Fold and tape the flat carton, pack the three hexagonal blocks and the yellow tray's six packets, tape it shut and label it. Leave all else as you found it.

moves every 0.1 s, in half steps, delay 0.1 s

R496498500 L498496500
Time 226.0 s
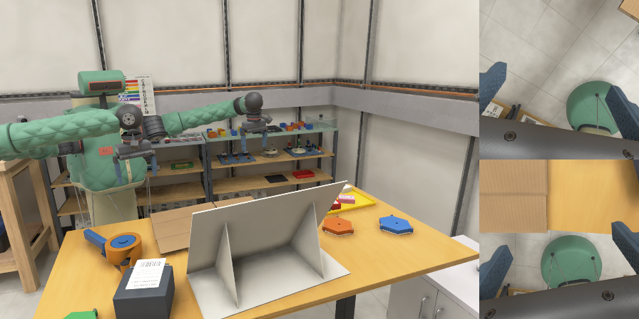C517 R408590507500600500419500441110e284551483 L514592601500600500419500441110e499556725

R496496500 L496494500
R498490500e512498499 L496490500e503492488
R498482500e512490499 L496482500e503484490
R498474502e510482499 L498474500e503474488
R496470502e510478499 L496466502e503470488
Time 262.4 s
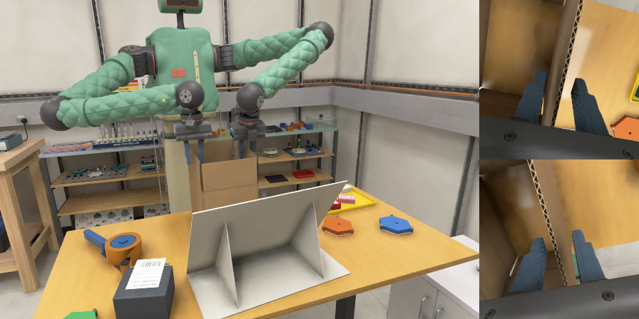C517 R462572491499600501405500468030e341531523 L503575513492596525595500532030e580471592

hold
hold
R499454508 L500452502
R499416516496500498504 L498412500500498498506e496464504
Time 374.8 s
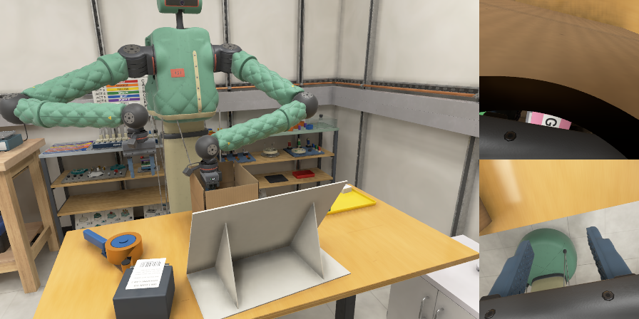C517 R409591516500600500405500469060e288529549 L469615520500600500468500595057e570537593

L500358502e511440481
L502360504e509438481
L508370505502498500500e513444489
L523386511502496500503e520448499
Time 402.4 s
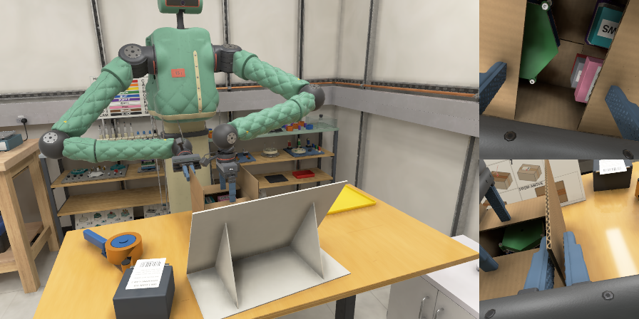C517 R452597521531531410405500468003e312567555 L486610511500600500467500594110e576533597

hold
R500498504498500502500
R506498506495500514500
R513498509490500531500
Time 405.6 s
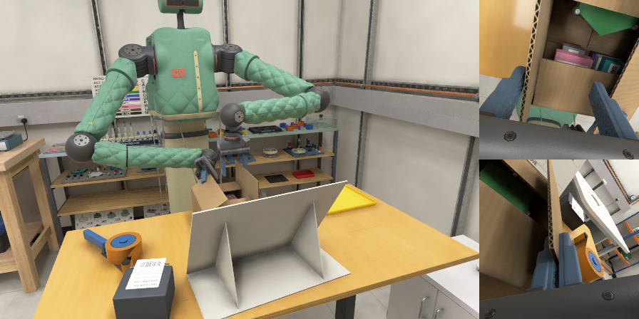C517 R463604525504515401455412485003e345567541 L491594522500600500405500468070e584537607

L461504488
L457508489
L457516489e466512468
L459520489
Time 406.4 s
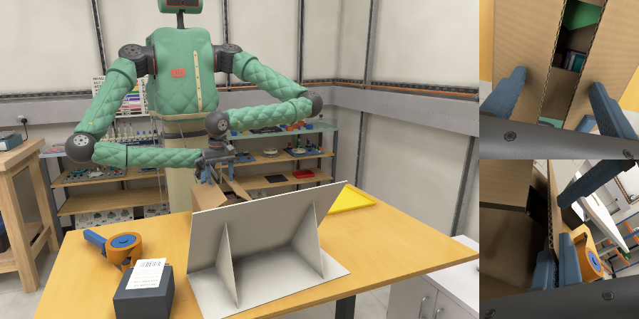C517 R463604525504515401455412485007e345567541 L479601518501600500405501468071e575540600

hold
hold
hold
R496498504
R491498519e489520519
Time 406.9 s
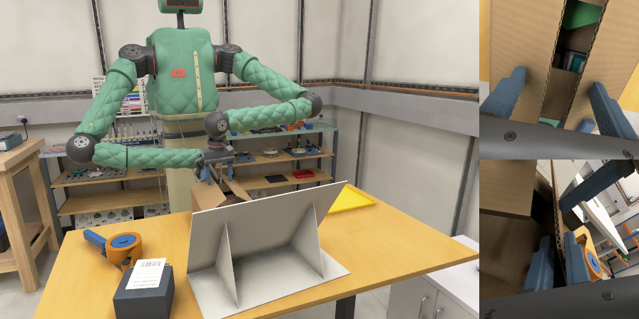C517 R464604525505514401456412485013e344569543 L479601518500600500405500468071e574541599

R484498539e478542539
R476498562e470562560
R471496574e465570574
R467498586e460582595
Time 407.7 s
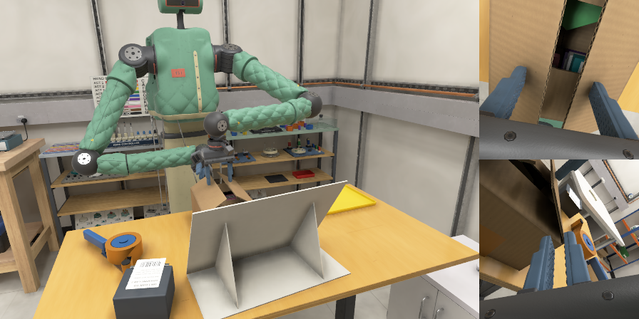C517 R456604548505515401456412484013e332592569 L478601518500600500405500468070e574541600

L498546500
R500498500 L500542502
L502532504
L502520504
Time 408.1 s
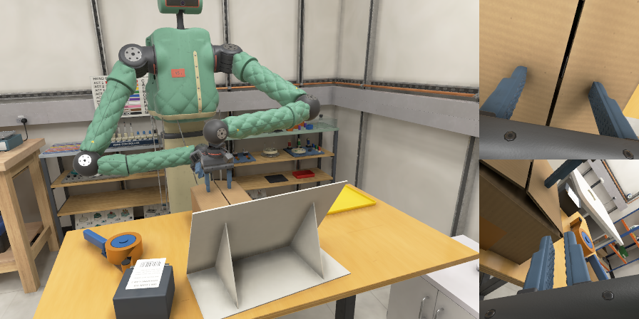C517 R455604550505514401456412485013e331594572 L478609518500600500405500468069e573545600

L500512504
L500508504
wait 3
R502498502
hold
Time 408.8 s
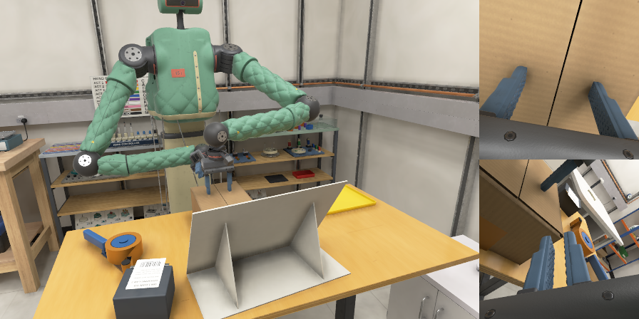C517 R455604550505514401456412485013e331594572 L478610518500600500405500468069e573545600

hold
R500496500
hold
hold
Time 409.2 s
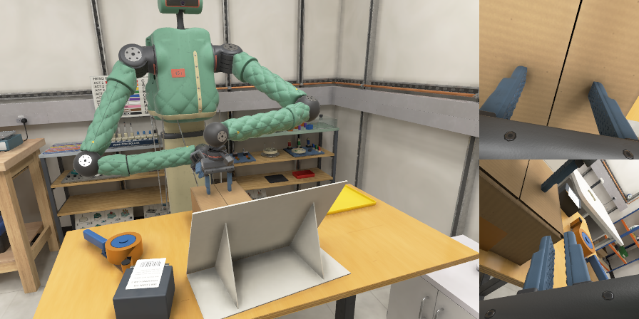C517 R455604550505514401456412485013e332594572 L478610518500600500405500468069e573545600

R457490483528502500516
R413484463556502498530e406456496
R394482447566502498500e383436489
R400484436562502498514e391428487
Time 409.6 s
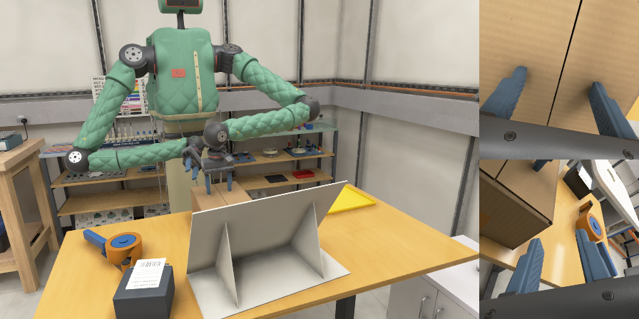C517 R442601543504543410455421460043e316586572 L478610518500600500405500468069e573545600

R415490427552504499500e411430486
R427492419544506497509e423432483
R434496412540506497500e435434482
R434496408538506498508e443434482
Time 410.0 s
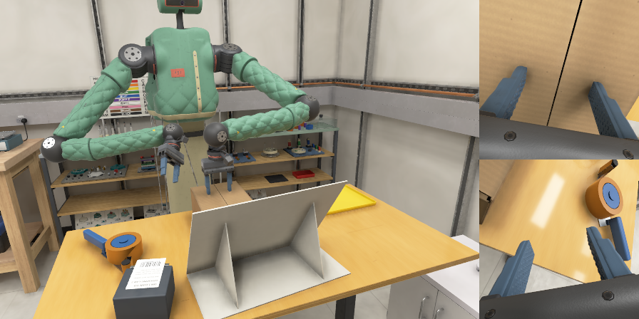C517 R427600529503568427452437439059e302576570 L478610518500600500405500468069e573545600

R436496406538506498500e451436481
R432496402540506497508
R436496408538506498500
R436494408538506500508
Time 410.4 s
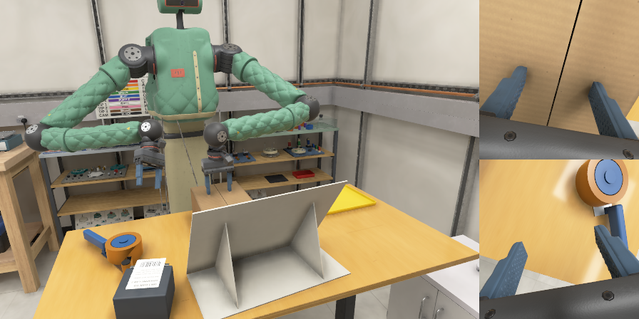C517 R413600509502585448448457427075e291562567 L478610518500600500405500468069e573545600

R436494408538506502500
R436492408538506500508
R436494410538506500500
R434492408538508502509
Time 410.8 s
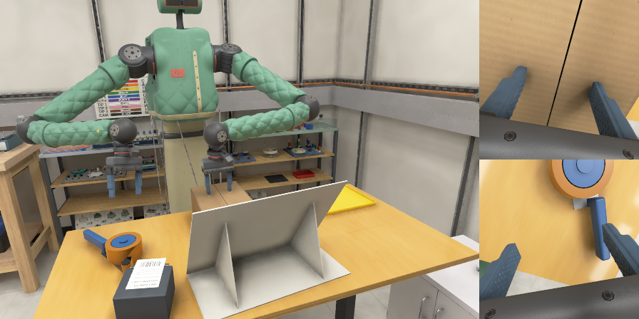C517 R399600490501596473444478420091e287553563 L478610518500600500405500468069e573545601

R434490406536508502500
R438490414534506502500
R463492448522504501500
R487494483
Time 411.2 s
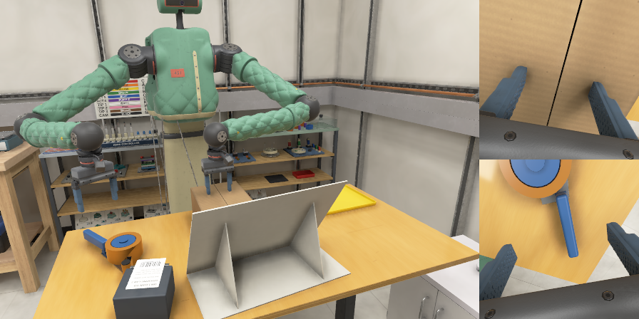C517 R386598471500600499441499420100e290549557 L478610518500600500405500468069e573545601

hold
hold
hold
hold
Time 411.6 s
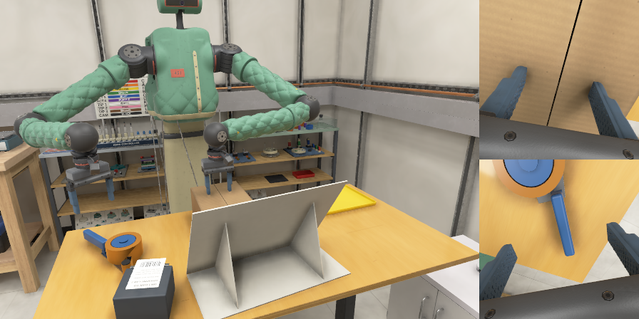C517 R385598470500600500440500420100e291549556 L478610518500600500405500468069e573545601

R502544502500500500479
R500590502500498500460
R500614504500498500464
R500608502498498500478e526536504
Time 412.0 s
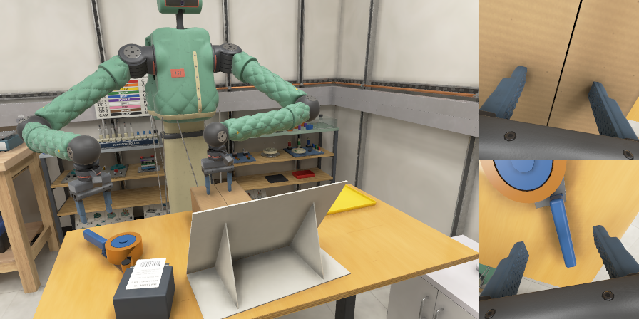C517 R385611470500600501441500419062e293552557 L478610518500600500405500468069e573545601

R500602504
R500592502
R502570502
R502552504
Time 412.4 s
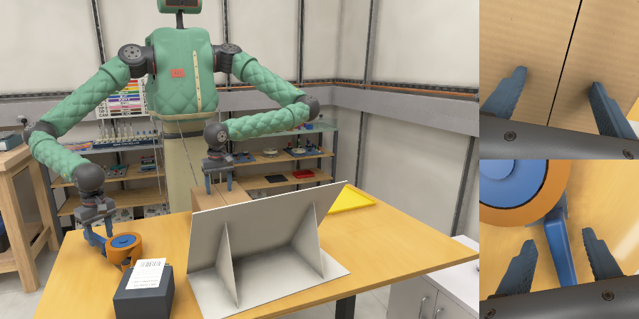C517 R385633470500600500441500419050e297560560 L478610518500600500405500468069e573545601

R500524502
hold
hold
R502496502500500500460
R500496502500500500460
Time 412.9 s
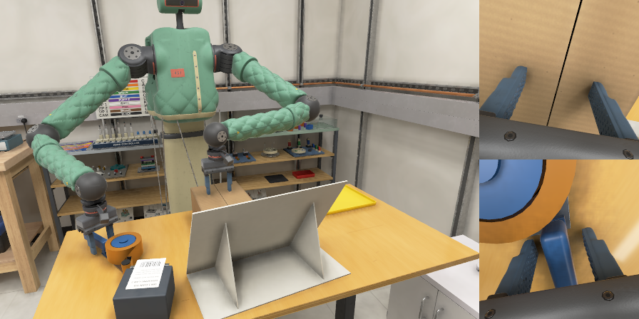C517 R385637470500600500441500419050e297561560 L478610518500600500405500468069e573545601

R500496502500500500460
R500496502500500500469
hold
hold
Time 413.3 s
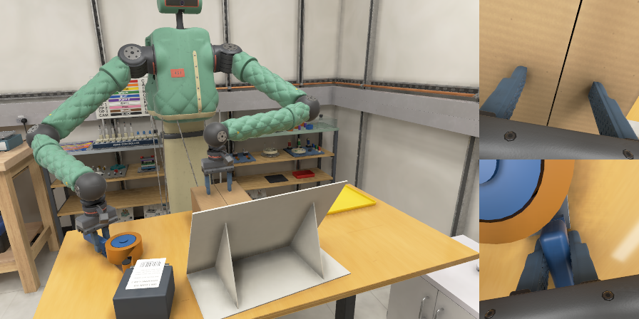C517 R385637470500600500441500419022e297561560 L478610518500600500405500468069e573545601

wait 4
R502496504
hold
hold
R502496502
hold
R502494504500504500500
R507482510502522494500
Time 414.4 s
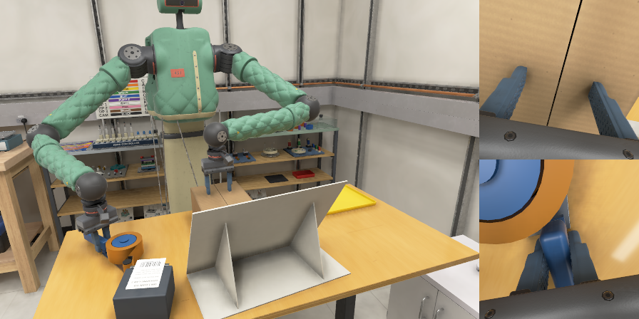C517 R385637470500600500441500419022e297561560 L478610518500600500405500468069e573545601

R517466517507544486500
R534442530514558473500
R551420541522560463500
R569404546527560458500
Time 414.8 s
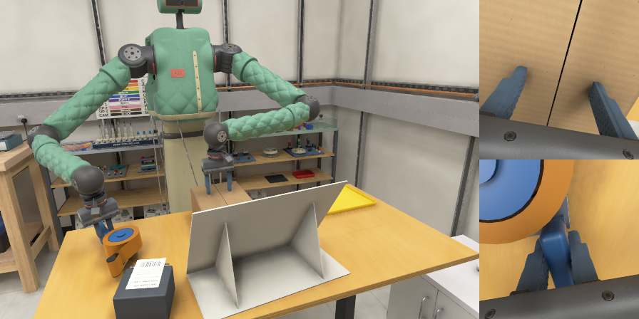C517 R390629475513599505419514443022e296563563 L478610518500600500405500468069e573545601

R585396545532560460500e511524511
R599394540536558462500e530528500
R606400531538552466500e546536495
R616406521540548467500e565542488
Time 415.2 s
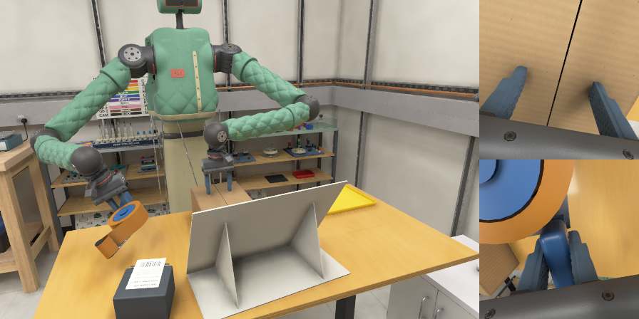C517 R407609483543589516412545487022e296567566 L478610518500600500405500468069e573545601

R621412510540544469500e577542481
R624418500542540471500
R626428492542538473500
R627438484545534475500
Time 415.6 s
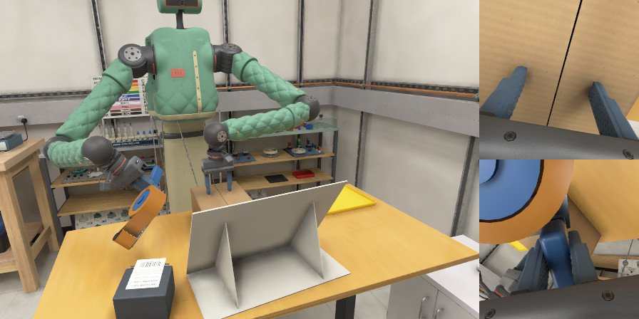C517 R436591483568569524428560535022e314577562 L478610518500600500405500468070e573545601

R629442478545530475500
R629450474545528477500
R628458470547526479500
R630462464551524479500
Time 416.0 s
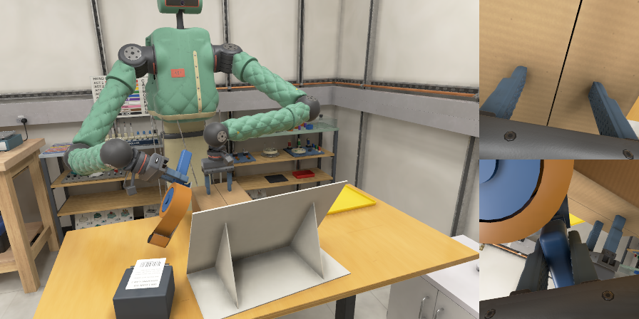C517 R459582478582550528445554564022e332582558 L478610518500600500405500468070e573545601

R630466460553520479500
R628472460555518478500
R630476460563516478500
R614478469565512480500
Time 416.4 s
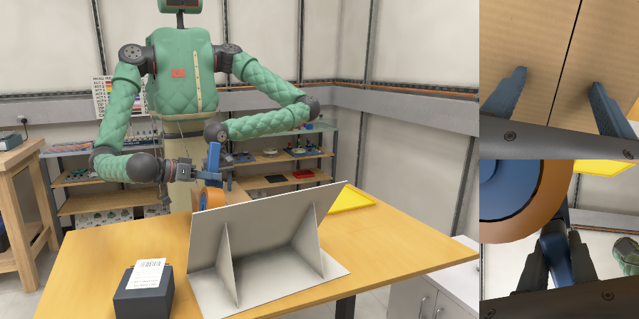C517 R485576469592523532462529588022e359585554 L478610518500600500405500468070e573545600

R599478480561508480500
R560486492539504485500
R520492499516502495500
R496496500502502500500
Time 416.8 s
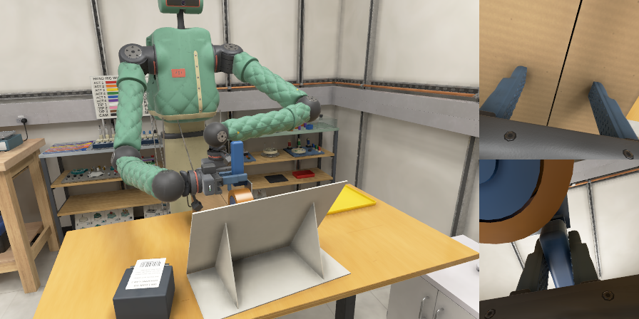C517 R502574464595500532468500595022e381584553 L478610518500600500405500468070e573545600

R494496502
hold
R495496510
R493496520
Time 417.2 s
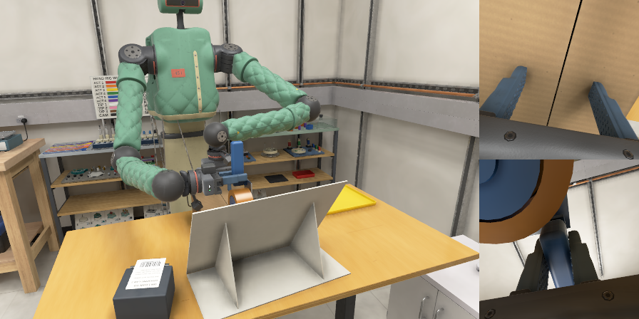C517 R502574465595500532468499595022e381585554 L478610518500600500405500468070e573545600

R490498527
R490496527498500498500
R493494516
R497488510
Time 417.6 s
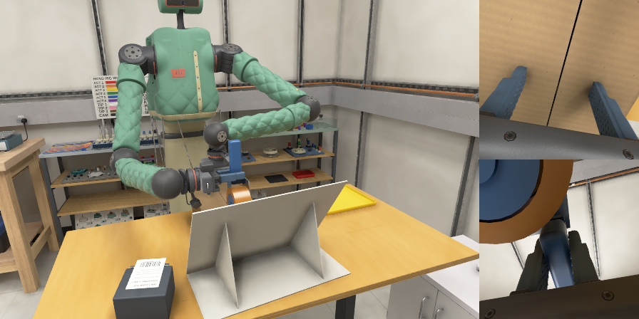C517 R500574469595500532468502595022e378588557 L478610518500600500405500468070e573545600

R498476506
R498464506
R500456506e503480480
R500454504e503480480
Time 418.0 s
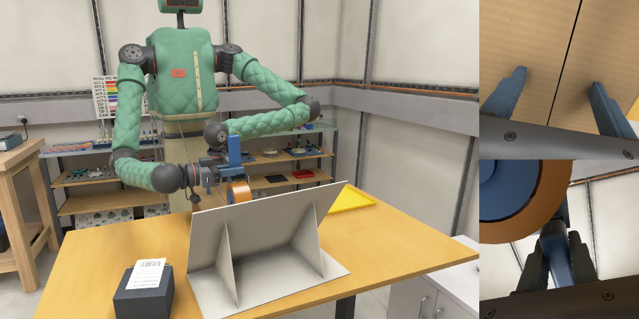C517 R500569469595500532468503595022e377588556 L478610518500600500405500468070e573545600

R498456502
R498460504
R498460504
R498464506
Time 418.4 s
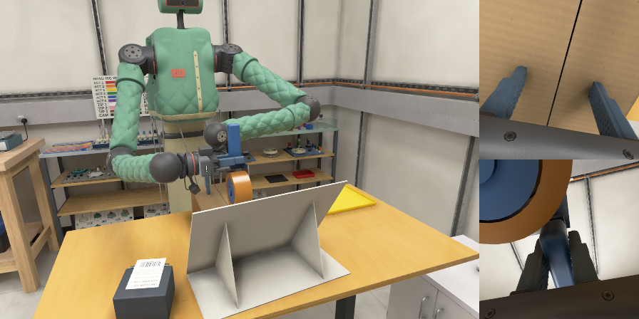C517 R500561470595500532468502595022e376586554 L478610518500600500405500468070e573545600

R495476512
R493488522
R493504520
R495512514
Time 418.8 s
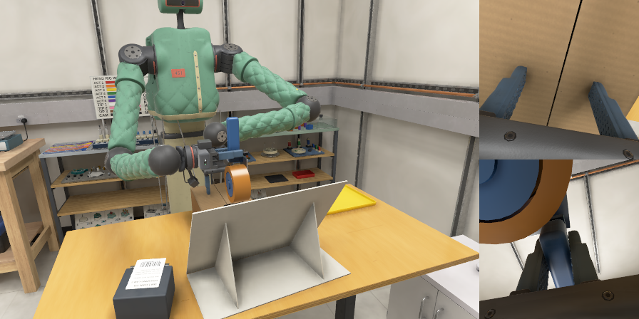C517 R499558472595500532468500595022e374586554 L478610518500600500405500468070e573545600

R497508510
R495508516
R490506529
R485506541
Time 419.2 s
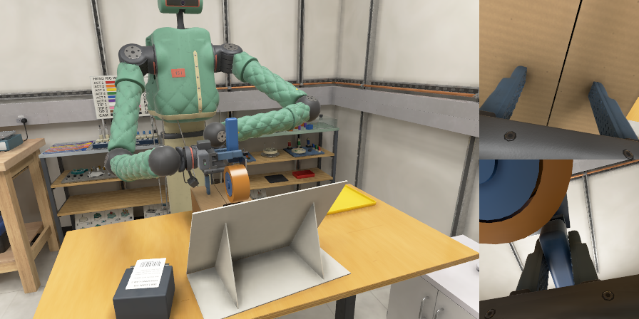C517 R498559476595500532468500595022e372589557 L478610518500600500405500468070e573545600

R483506549
R483506549 L504502504500502500500
R488506533 L517482509500510500500
L529462512498524500500
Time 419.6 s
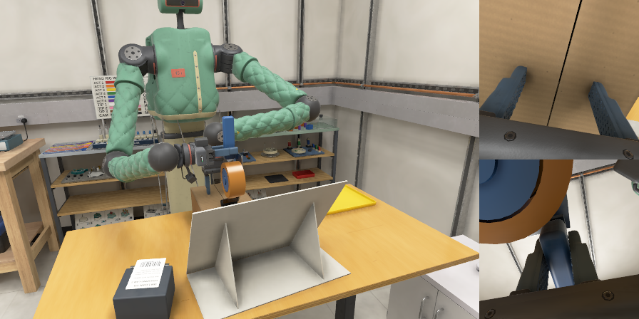C517 R496559484595500531469500595022e368592561 L478610518500600500405500469070e573545600

L533464510494548502500e531464512
L527482508494570504500e529466512
L523496509494580504500e525474512
L522498507492584505500e525476514
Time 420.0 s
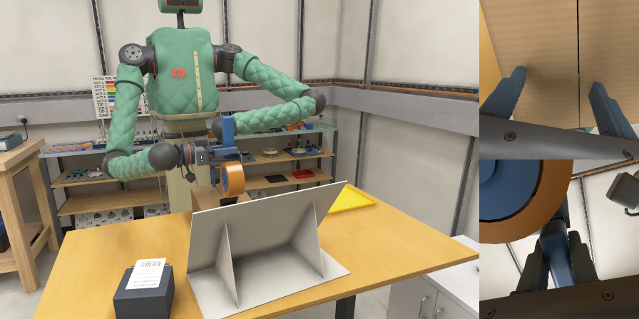C517 R495559484595500532468499595022e367593562 L484605520497600497400498507070e579539604

L520500507492582505500
R497504508 L522498507490582503500
R486504539488500497500 L523498509490584503500
R475502574478500493500 L521498509492584505500
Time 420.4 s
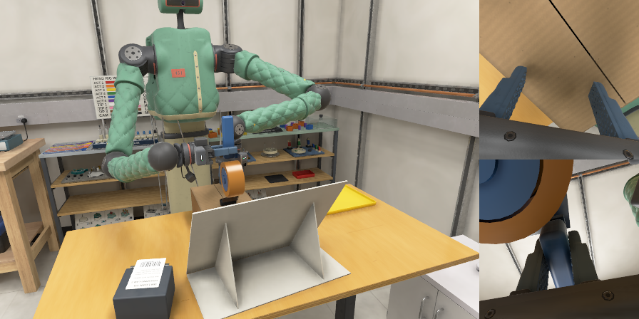C517 R495559485595500532468500595022e366593562 L489605521492599494421497562070e585534608

R466502592473500492500 L519500509492580505500e515484511
R464504594473500492500 L517506509492574503500e508488505
R464506594473498492500 L512520505494548502500e502500504
R466508592475498492500 L504534502498518500500
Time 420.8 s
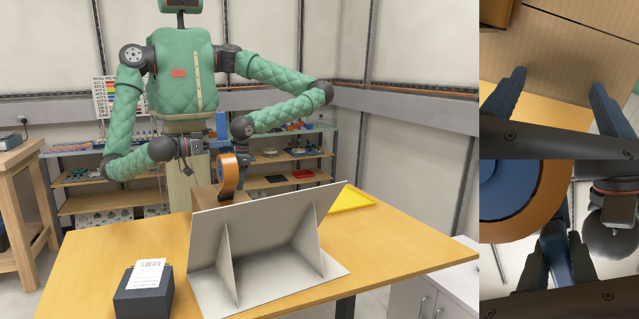C517 R489558503595500531470520593022e358600573 L493606522486599495465500594070e590530612

R464510594475498492500 L500528502
R466512592475498492500 L498508502500500500500
R466514592477498491500
R466516592478498493500 L498508502
